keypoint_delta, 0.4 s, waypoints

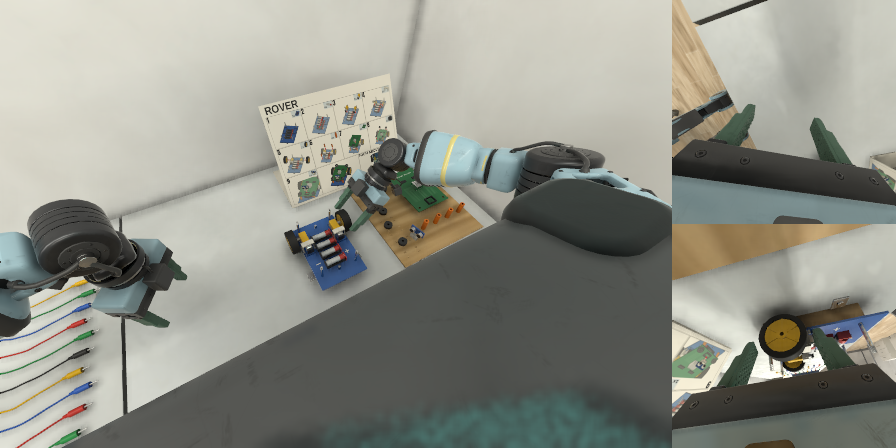R 30 559 437, -57 77 -30, 47 0 -88, 78. L -308 459 165, 0 100 1, 1 -1 100, 78. Base. Camera 1370, 0 81 59, 100 0 0

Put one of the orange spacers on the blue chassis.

R534451504513507511493507519 L500500500
